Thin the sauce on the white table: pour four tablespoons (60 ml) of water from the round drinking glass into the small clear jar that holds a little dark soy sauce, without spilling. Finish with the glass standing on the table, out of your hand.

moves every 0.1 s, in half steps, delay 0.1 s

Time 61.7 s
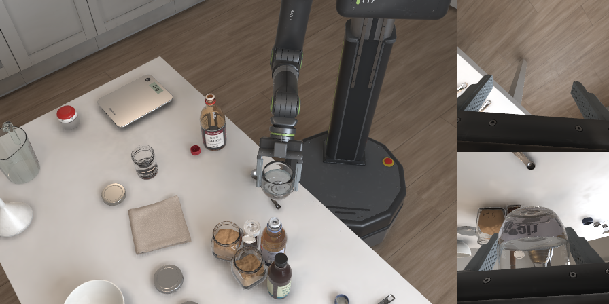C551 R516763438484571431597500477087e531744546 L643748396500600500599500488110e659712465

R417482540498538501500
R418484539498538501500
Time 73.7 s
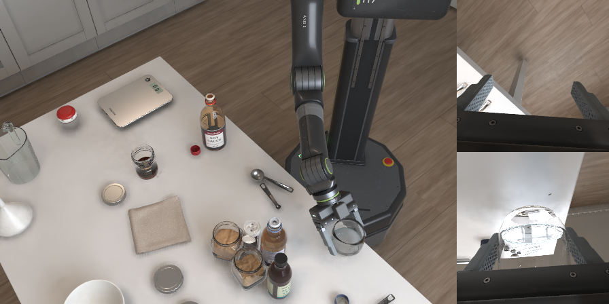C551 R566786406539571441584500555087e545736512 L643748396500600500599500488110e659712465

hold
R498496504
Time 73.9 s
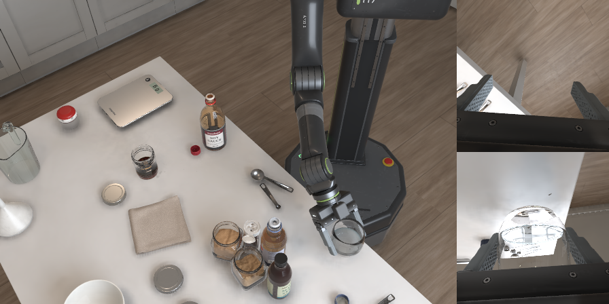C551 R566786406539571441584500555087e545736512 L643748396500600500599500488110e659712465

hold
R497496502
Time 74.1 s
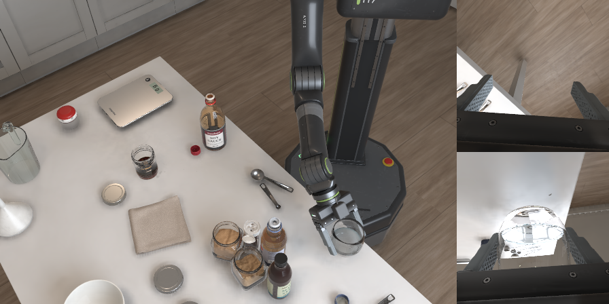C551 R566786406539571441584500555087e545737512 L643748396500600500599500488110e659712465

hold
R499496503
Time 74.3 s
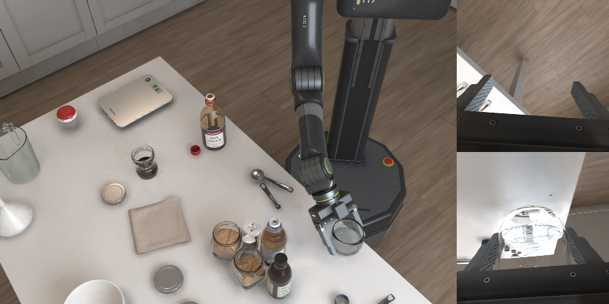C551 R566786406539571441584500555087e545736512 L643748396500600500599500488110e659712465

R501498502500500500523
hold
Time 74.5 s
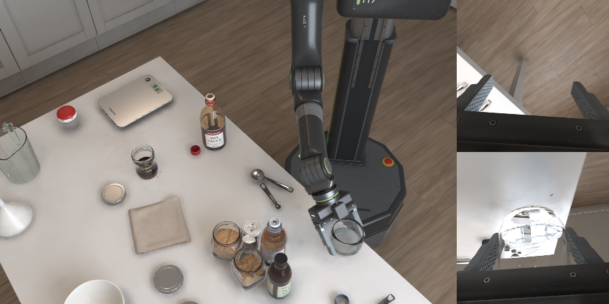C551 R566786406539571441584500555087e545736512 L643748396500600500599500488110e659712465

hold
hold
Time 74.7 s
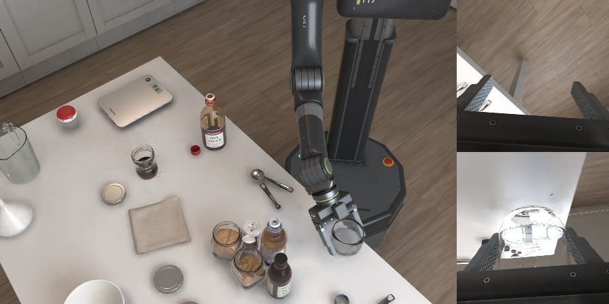C551 R566786406539571441584500555091e545736511 L643747396500600500599500488110e659712465

hold
hold
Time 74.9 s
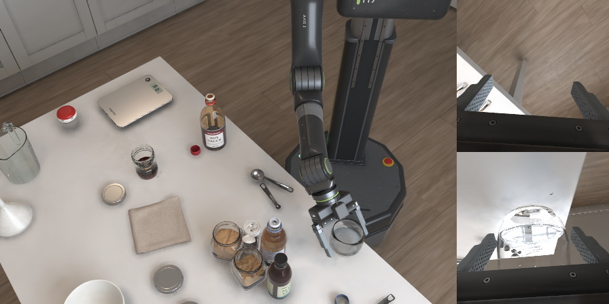C551 R566786406539571441584500555110e545736511 L643748396500600500599500488110e659712465

R499498505
R496494509
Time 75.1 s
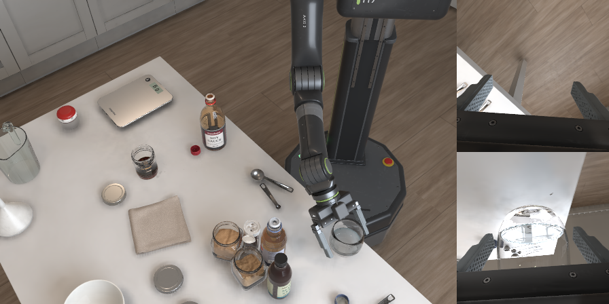C551 R566786406539571441584500555110e545736512 L643748396500600500599500488110e659712465

R492486514
R485472522
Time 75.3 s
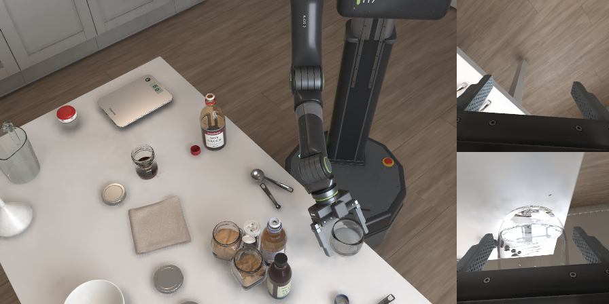C551 R565785407539571441584500555110e545737513 L643748396500600500599500488110e659712465

R480460533
R475452540
